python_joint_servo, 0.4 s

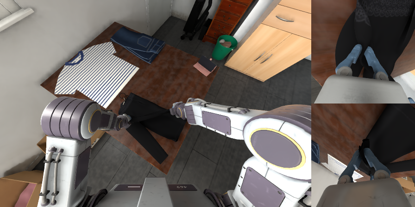R joints 141 -3 21 119 11 -2 -92, 401 -112 764, 35 9 -93, -90 -25 -36, 3. L joints 124 -11 -3 122 -12 18 -126, 363 177 664, 32 -10 -94, 68 -66 31, 6. Torso joints 312. Base. Head 0 69. Camera 216 0 1329, 36 0 -93, 0 -100 0
right.servo_j([2.459, -0.060, 0.358, 2.075, 0.186, -0.027, -1.602])
right.gripper.move(0.003)
left.servo_j([2.156, -0.185, -0.049, 2.130, -0.207, 0.320, -2.198])
left.gripper.move(0.006)
torso.move(0.312)
base.move(0.000, 0.000, 0.000)
head.move(0.001, 1.200)

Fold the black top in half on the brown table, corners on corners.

right.servo_j([2.459, -0.062, 0.359, 2.074, 0.188, -0.029, -1.599])
right.gripper.move(0.002)
left.servo_j([2.156, -0.183, -0.051, 2.131, -0.209, 0.321, -2.202])
left.gripper.move(0.007)
base.move(-0.031, 0.090, -0.234)
head.move(0.002, 1.200)
